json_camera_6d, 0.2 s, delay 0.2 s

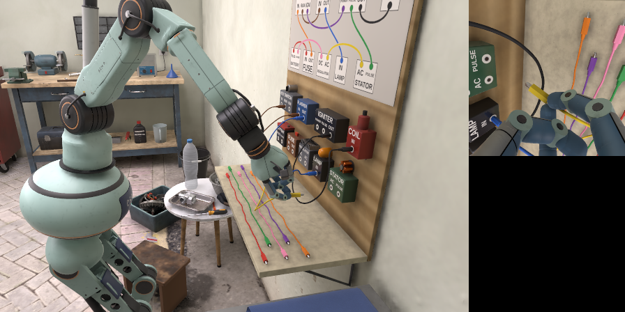R 142 94 868, 54 70 47, -84 39 38, 15, tips 0 28 102, 8 5 144, -7 6 144. Base. Camera 547, 1 -93 -37
{"arm": {"position": [0.142, 0.094, 0.868], "rotation": [-0.088, 0.597, -0.798, -0.839, 0.388, 0.383], "gripper": 0.015, "thumb": [0.000, 0.028, 0.102], "index": [0.008, 0.005, 0.144], "middle": [-0.007, 0.006, 0.144]}, "base": [0.000, 0.000, 0.000]}

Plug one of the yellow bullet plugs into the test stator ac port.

{"arm": {"position": [0.190, 0.085, 0.896], "rotation": [0.151, 0.573, -0.805, -0.909, 0.401, 0.115], "gripper": 0.000, "thumb": [0.000, 0.028, 0.102], "index": [0.004, 0.004, 0.142], "middle": [-0.002, 0.006, 0.142]}, "base": [0.000, 0.000, 0.000]}
